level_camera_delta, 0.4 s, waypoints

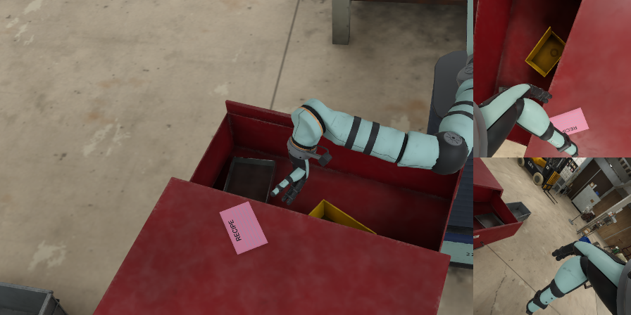R 232 985 1345, 0 100 0, -97 0 22, 81, tips 13 -10 103, 18 89 104, 3 90 105. L -43 1181 803, -66 46 -60, -27 -88 -38, 81, tips 13 11 103, 18 -89 104, 3 -90 105. Camera 1471, -10 78 61, 99 12 0

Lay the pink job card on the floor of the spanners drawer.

R500500500500500500500 L433504477490530498500t500500500i500501500m500500500
